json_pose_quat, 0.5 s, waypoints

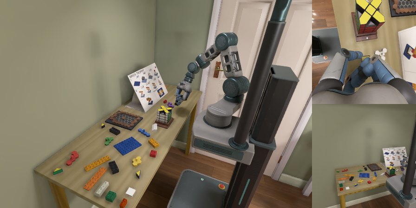R 353 -188 103, 22 40 -89, 62 -76 -19, 15, tips 0 -18 157, -23 0 97, 0 17 158, 14 0 131. Base. Camera 29 945 701, 35 -81 -47, -91 -42 4
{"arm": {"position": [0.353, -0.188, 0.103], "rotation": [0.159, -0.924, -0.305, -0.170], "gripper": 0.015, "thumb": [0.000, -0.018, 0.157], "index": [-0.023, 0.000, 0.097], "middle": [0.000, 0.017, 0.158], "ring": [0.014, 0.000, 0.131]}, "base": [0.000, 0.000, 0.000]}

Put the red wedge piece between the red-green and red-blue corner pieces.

{"arm": {"position": [0.386, -0.111, 0.143], "rotation": [0.109, -0.972, -0.041, -0.206], "gripper": 0.001, "thumb": [0.000, -0.012, 0.154], "index": [-0.023, 0.000, 0.098], "middle": [0.000, 0.008, 0.154], "ring": [0.017, 0.000, 0.129]}}
